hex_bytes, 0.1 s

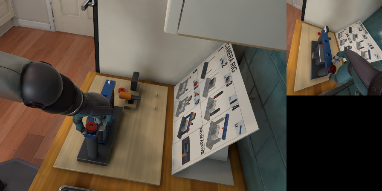R -85 478 390, -1 100 -1, 69 1 72, 38, tips 15 21 124, 24 74 125, 6 73 125, -10 40 66, -21 39 59. Camera 643, 7 68 73, 99 -10 0

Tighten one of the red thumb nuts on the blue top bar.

8018008008037FE5BF9D9800800800800800800800800800800800800800800800
